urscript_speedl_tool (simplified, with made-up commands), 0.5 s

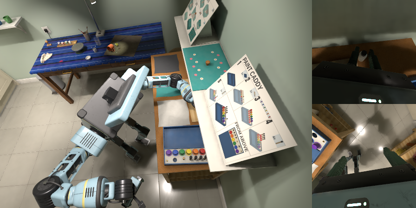R -213 893 35, 0 100 0, -49 0 -87, 110. L 332 1031 510, 73 65 -20, -28 2 -96, 29. Base. Camera 1127, -10 84 53, 99 12 0

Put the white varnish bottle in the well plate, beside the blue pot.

right: speedl(in_tool([0.000, 0.000, 0.000, 0.00, 0.00, 0.00]), a=5)
right: rq_move(0)
left: speedl(in_tool([0.000, 0.000, 0.006, 0.00, 0.00, 0.00]), a=5)
left: rq_move(202)
set_base([0.000, 0.000, 0.000])
